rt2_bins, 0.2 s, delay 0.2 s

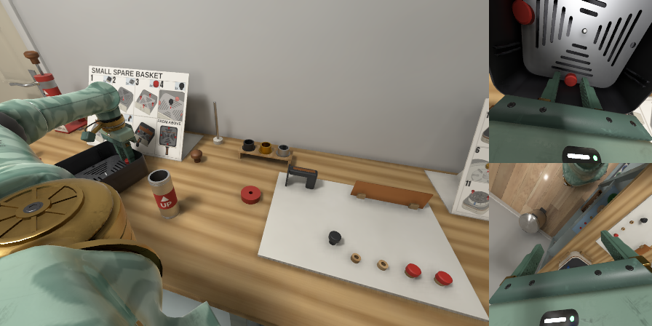R 346 -222 349, 0 0 -100, 0 100 0, 110. L 187 762 33, 0 0 -100, -33 94 0, 38. Base. Head 52 37. Camera 143 68 450, 49 62 -61, 78 -62 0

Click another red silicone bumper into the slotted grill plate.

0 128 128 128 128 128 128 0 125 127 146 128 128 128 166 128 128 128 128 128
